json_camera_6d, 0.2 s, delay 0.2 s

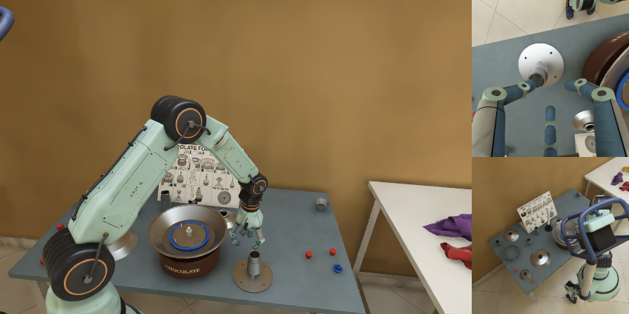R 42 300 1035, -5 88 46, -69 -36 62, 53, tips 0 -35 146, 30 18 147, -30 17 147. Base. Camera 913, 4 -88 -47
{"arm": {"position": [0.042, 0.300, 1.035], "rotation": [-0.721, 0.293, -0.628, -0.691, -0.363, 0.625], "gripper": 0.053, "thumb": [0.000, -0.035, 0.146], "index": [0.030, 0.018, 0.147], "middle": [-0.030, 0.017, 0.147]}, "base": [0.000, 0.000, 0.000]}

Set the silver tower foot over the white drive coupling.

{"arm": {"position": [0.071, 0.319, 1.032], "rotation": [-0.775, 0.265, -0.574, -0.631, -0.384, 0.674], "gripper": 0.054, "thumb": [0.000, -0.035, 0.147], "index": [0.030, 0.018, 0.147], "middle": [-0.030, 0.017, 0.147]}, "base": [0.000, 0.000, 0.000]}
